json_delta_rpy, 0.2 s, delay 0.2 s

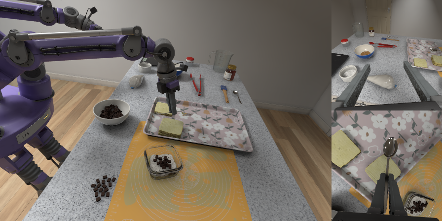R 687 -40 107, 25 1 -97, 63 -76 15, 7. L 355 322 245, 91 13 -38, 19 -97 12, 80. Camera 681 -647 523, -3 82 -57, 99 11 10

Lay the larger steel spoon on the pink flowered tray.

{"right": {"position": {"x": 16.9, "y": 39.5, "z": -18.3}, "rotation": {"roll": 6.4, "pitch": -3.1, "yaw": -0.1}, "grip": 0.00}}
